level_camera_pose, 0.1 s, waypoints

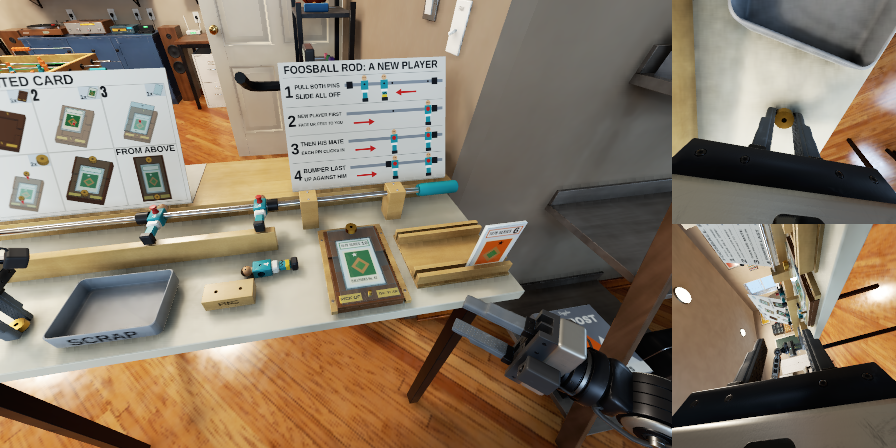R 197 376 207, -82 4 58, 1 100 -7, 50. L -554 444 229, 0 100 0, 24 0 -97, 24. Base. Head 7 42. Camera 458, 0 67 74, 100 0 0
R549594302418504558501600493050 L362611307500600500524500403024 B500500500 E500500

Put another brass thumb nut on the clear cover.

R549594302418505558501600492050 L362601307500600500523500403012 E498500
